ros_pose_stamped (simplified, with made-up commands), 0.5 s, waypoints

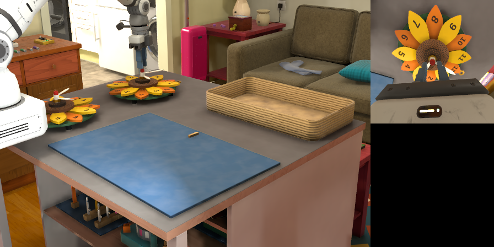R 713 92 122, 0 0 -100, 92 40 0, 26. Base. Camera -577 -1378 625, 67 65 -36, 69 -73 -2
pose: {position: {x: 0.7129, y: 0.0921, z: 0.1222}, orientation: {x: 0.549, y: 0.836, z: -0.001, w: 0.003}}
gripper: {position: 0.0256}
base: {forward: 0.0000, left: 0.0000, turn_left: 0.000}

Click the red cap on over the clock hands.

pose: {position: {x: 0.7173, y: 0.0807, z: 0.1950}, orientation: {x: 0.549, y: 0.836, z: -0.001, w: 0.003}}
